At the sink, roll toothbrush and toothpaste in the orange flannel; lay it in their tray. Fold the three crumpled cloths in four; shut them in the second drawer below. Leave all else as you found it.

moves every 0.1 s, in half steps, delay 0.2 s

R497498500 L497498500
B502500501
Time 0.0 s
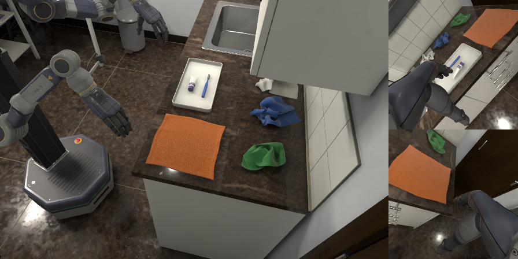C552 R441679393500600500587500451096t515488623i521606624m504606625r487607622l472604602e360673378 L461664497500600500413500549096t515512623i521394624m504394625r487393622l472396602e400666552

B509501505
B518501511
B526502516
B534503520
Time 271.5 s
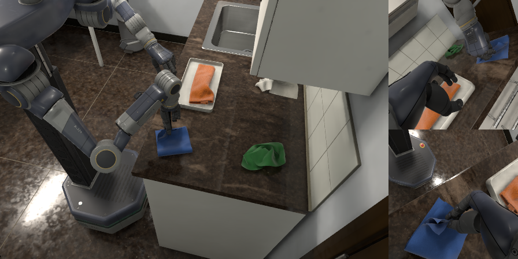C552 R484709409512586451485550585000t514539626i524549625m507552627r490542558l479541553e439684364 L479689463526594477430535562039t515480624i524426625m506426625r490460566l478461559e416657563

R497498502479500496500e528462491
R496498505471500495500e538450496
R496498508468500494500m499493497e541444504
R496498505471500495500e536448508
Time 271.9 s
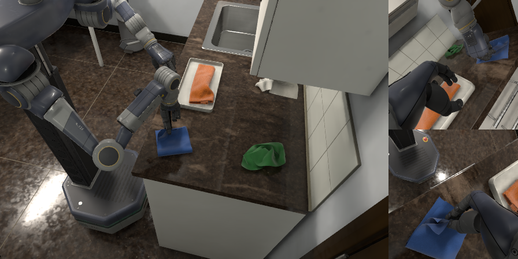C552 R484708409514580442486559579000t514539626i524549625m507552627r490542558l479541553e442680362 L479689463526594477430535562039t515480624i524426625m506426625r490460566l478461559e416658563

R497498502479500496500e526458508
R497496502t502509497i499499499m499496497r500499502l501500502e517470502
Rt502505498i499501500m499499498l500500503e509480498
R497496500503500500500t501497498i500509500m500506498r500497504l500499504
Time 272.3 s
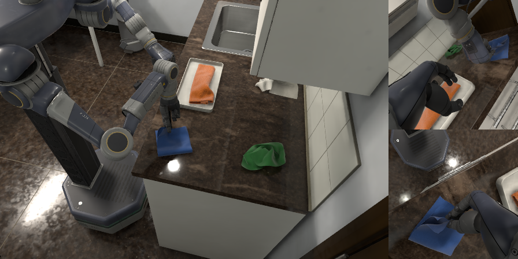C552 R484707410516567428488574566000t514539626i524549625m507552627r490542558l479541553e449669364 L479689463526594477430535562039t515480624i524426625m506426625r490460566l478461559e416657563

R497494500504502502500t502501499i500506501m500502499r500498504l500500503e503486490
R497494502506502501500t502494499i500512499m500508500r500498504l500500502e504484492
R498494501506500501500t501497500i500505499m500503500r500500502l500500502e503486490
R497496502507500502500t500493500i500506500m500506500r500500502e501488492
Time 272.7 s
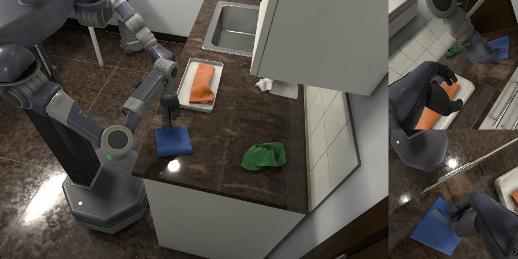C552 R484707411515569429488573568002t515538624i524555626m506555625r490539563l478541557e451666363 L479689463526594477430535562039t515480624i524426625m506426625r490460566l478461559e416658563

R497496502507502502500t500496500r500501502l501498502e501490492
R497496502507502502500t500495500i500504500m500505500l500499501
R497494502507500502500l500499501
R496494508510500503500t500497500i500503500m500503500
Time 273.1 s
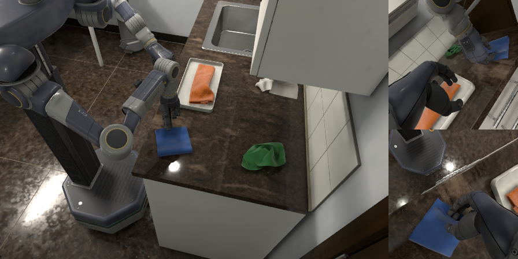C552 R484706412514572432488570571014t515532624i524562626m506561625r490539565l479540559e451663361 L479689463526594477430535562039t515480624i524426625m506426625r490460566l478461559e416657563

R494496515510500503500t500497500i500503500m500503500
R493496520510500503500m500502500
R493494523510502503500t500498500i500502500m500502500
R494494522510502503500
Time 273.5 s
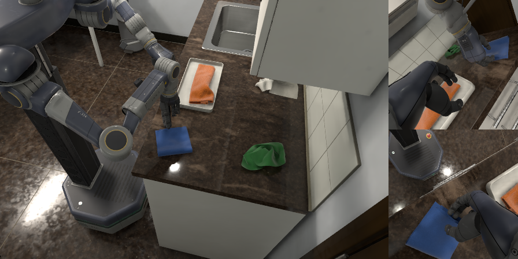C552 R483705415512577437486564576022t515528624i524566625m506566625r490540566l478539560e451664361 L479689463526594477430535562039t515480624i524426625m506426625r490460566l478461559e416657563

R495492516512502503500t500498500i500502500m500502500
R497484510517504502500m500501500
R498474504522508503500t500498500m500501500
R497464500525510503500
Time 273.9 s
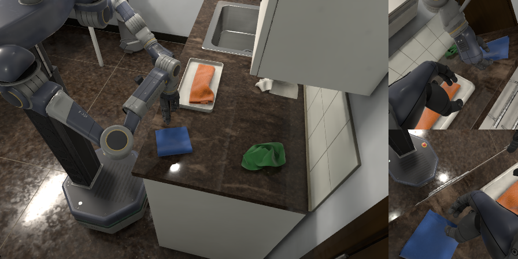C552 R482704419510581443486558580025t515527624i524567625m506567625r490540566l478539560e451665362 L479689463526594477430535562039t515480624i524426625m506426625r490460566l478461559e416657563

R497458500527512502500i500501500m500501500
R497462500524512502500t500499500e490500480
R497470500517510502500
R499482498508506501500
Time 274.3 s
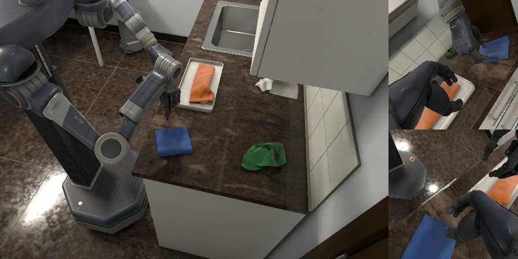C552 R482696421504592461492540591028t515525624i524569625m506569625r490540566l478539560e448667358 L479689463526594477430535562039t515480624i524426625m506426625r490460566l478461559e416658563

hold
hold
hold
hold
R496500498
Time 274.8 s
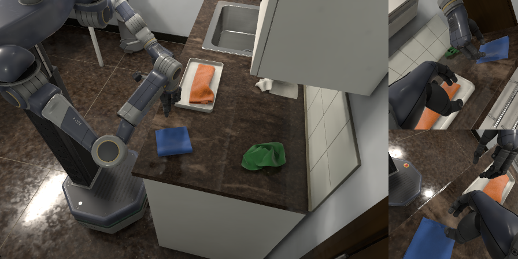C552 R482693421501594466495534594029t515525624i524569625m506569625r490540566l478539560e447667356 L479689463526594477430535562039t515480624i524426625m506426625r490460566l478461559e416657563

hold
R496500498
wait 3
Le496524491
Le485556481
Le481572472
